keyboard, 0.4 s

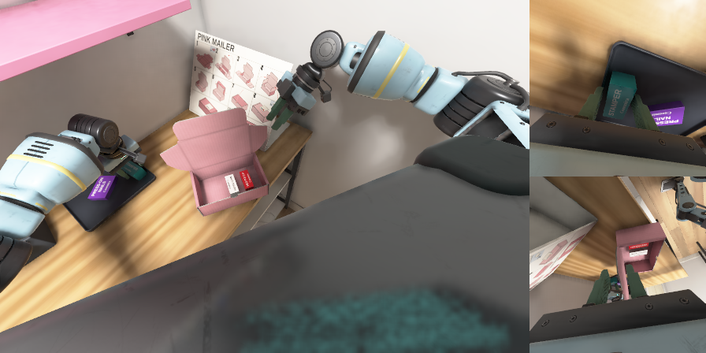R 26 371 429, -56 81 -17, 36 5 -93, 30. L -455 526 366, -19 97 13, -50 2 -86, 50. Base. Camera 1355, 0 84 54, 100 0 0

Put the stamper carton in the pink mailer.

L> f1 x3
